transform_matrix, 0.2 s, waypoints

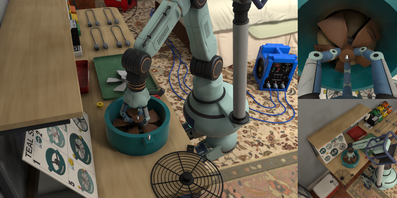R 360 233 72, 1 0 -100, 55 83 0, 34, tips 0 -26 145, 21 12 145, -21 11 144. Base. Camera 529 974 772, -22 -75 -62, -96 27 1
matrix: -0.833 0.554 0.006 0.360 0.554 0.833 -0.003 0.233 -0.007 0.001 -1.000 0.072; gripper: 0.034; thumb: 0.000 -0.026 0.145; index: 0.021 0.012 0.145; middle: -0.021 0.011 0.144
base: 0.000 0.000 0.000

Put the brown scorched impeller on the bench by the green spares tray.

matrix: -0.833 0.554 0.007 0.360 0.554 0.833 -0.002 0.233 -0.007 0.002 -1.000 0.072; gripper: 0.019; thumb: 0.000 -0.003 0.134; index: -0.007 -0.004 0.126; middle: 0.006 -0.003 0.128
